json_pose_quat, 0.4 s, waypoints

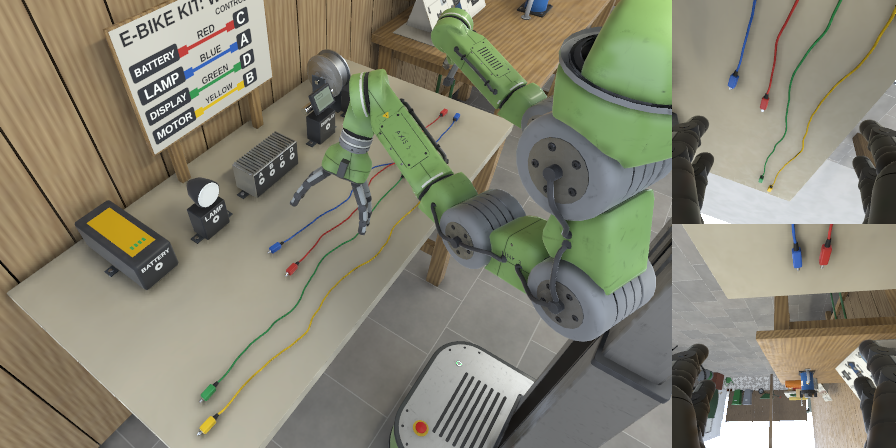R 458 -499 1038, -3 -72 -70, 100 -4 0, 126, tips 18 -74 147, 18 74 147, -18 74 147, -18 -74 147. L 467 134 1015, 9 36 -93, -94 -27 -19, 126, tips 18 74 147, 18 -74 147, -18 -74 147, -18 74 147. Base. Camera 75 649 1713, 39 -53 -75, -80 -59 0
{"right": {"position": [0.458, -0.499, 1.038], "rotation": [0.270, 0.666, 0.636, -0.282], "gripper": 0.126, "thumb": [0.018, -0.074, 0.147], "index": [0.018, 0.074, 0.147], "middle": [-0.018, 0.074, 0.147], "ring": [-0.018, -0.074, 0.147]}, "left": {"position": [0.467, 0.134, 1.015], "rotation": [0.174, -0.793, 0.579, 0.071], "gripper": 0.126, "thumb": [0.018, 0.074, 0.147], "index": [0.018, -0.074, 0.147], "middle": [-0.018, -0.074, 0.147], "ring": [-0.018, 0.074, 0.147]}, "base": [0.000, 0.000, 0.000]}

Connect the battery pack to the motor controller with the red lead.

{"left": {"position": [0.457, 0.185, 1.037], "rotation": [0.227, -0.673, 0.666, 0.229]}}
